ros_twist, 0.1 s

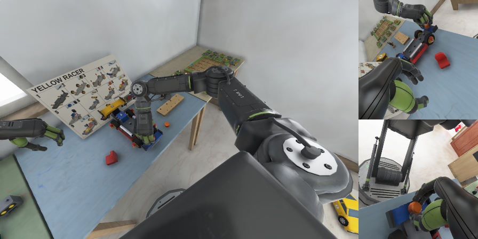R 399 -80 88, 0 0 -100, -88 48 0, 22, tips 15 30 124, 24 66 125, 7 66 125, -10 40 65, -21 39 58. L 505 252 178, 0 1 -100, -2 100 1, 33, tips 16 -23 124, 24 -70 126, 6 -71 125, -10 -41 66, -21 -39 59. Base. Camera 87 -39 582, 53 -33 -78, -53 -85 0

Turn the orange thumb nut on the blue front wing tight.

right_twist: {linear: {x: -0.004, y: -0.002, z: -0.002}, angular: {x: -0.01, y: 0.01, z: -1.50}}
right_gripper: {position: 0.006}
right_thumb: {thumb_x: 0.000, thumb_y: 0.000, thumb_z: 0.000}
right_index: {index_x: -0.002, index_y: -0.015, index_z: -0.003}
right_middle: {middle_x: 0.000, middle_y: 0.000, middle_z: 0.000}
right_ring: {ring_x: 0.000, ring_y: 0.000, ring_z: -0.018}
right_little: {little_x: 0.010, little_y: 0.000, little_z: -0.016}
left_twist: {linear: {x: 0.003, y: 0.003, z: -0.002}, angular: {x: 0.00, y: 0.00, z: 0.00}}
left_gripper: {position: 0.032}
left_thumb: {thumb_x: 0.000, thumb_y: 0.000, thumb_z: 0.000}
left_index: {index_x: 0.000, index_y: 0.000, index_z: 0.000}
left_middle: {middle_x: 0.000, middle_y: 0.000, middle_z: 0.000}
left_ring: {ring_x: 0.000, ring_y: 0.000, ring_z: 0.000}
left_little: {little_x: 0.000, little_y: 0.000, little_z: 0.000}
cmd_vel: {linear: {x: 0.000, y: 0.000}, angular: {z: 0.00}}
